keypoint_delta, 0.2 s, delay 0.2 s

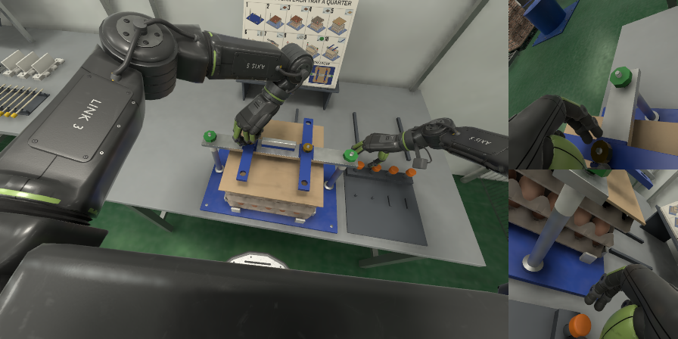R 388 600 386, -2 100 0, -87 -1 50, 38, tips 15 20 125, 24 73 126, 7 73 125, -10 40 66, -22 39 60. L -12 453 377, 0 100 0, 87 0 49, 31, tips 15 -24 124, 24 -69 125, 6 -70 125, -10 -40 66, -22 -40 59. Base. Camera 1412, 0 86 51, 100 0 0

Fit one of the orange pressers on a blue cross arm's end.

R500500500503500498495500502t500500500m500500500r500500500l500500500 L499506501463500530538500470t500501500m500500500r500500500l501501501 B500500500
